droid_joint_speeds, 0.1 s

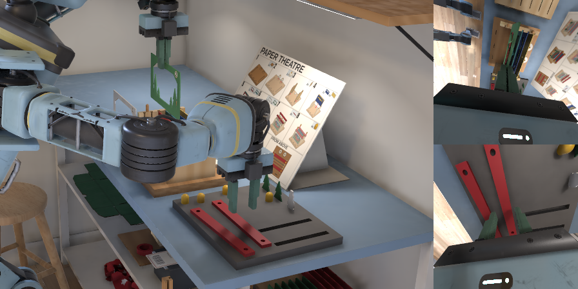R joints 114 60 -87 97 87 -88 -58, 523 -362 850, -1 0 -100, 100 10 -1, 38. L joints 147 13 -92 89 116 -95 -10, 464 8 1071, -1 1 -100, 100 6 0, 1. Torso joints 361. Base. Camera -74 -1633 1535, 36 86 -36, 93 -37 3

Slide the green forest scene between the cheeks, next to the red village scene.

[-0.01, 0.01, 0.00, 0.00, 0.00, 0.01, -0.01, 0.65, -0.10, -0.01, -0.04, 0.10, -0.09, 0.10, 0.08, 1.00, 0.001, 0.000, 0.000, 0.00]
